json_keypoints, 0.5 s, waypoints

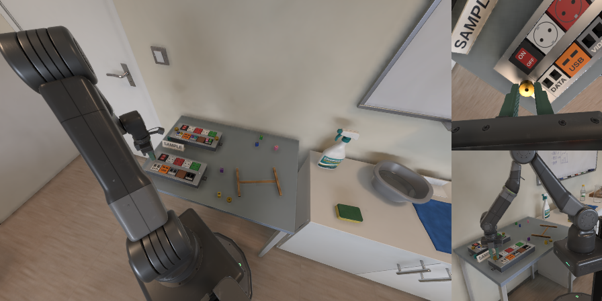R 522 -142 75, 0 -1 -100, -96 29 0, 22. Base. Head -43 50. Camera -112 -53 737, 47 -44 -76, -69 -73 0
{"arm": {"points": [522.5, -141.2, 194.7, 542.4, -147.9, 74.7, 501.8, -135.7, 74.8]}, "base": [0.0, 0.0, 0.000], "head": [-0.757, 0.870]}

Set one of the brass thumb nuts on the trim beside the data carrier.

{"arm": {"points": [522.8, -137.7, 191.6, 538.1, -141.9, 71.6, 507.4, -133.6, 71.6]}, "base": [-0.1, 0.0, 0.000]}
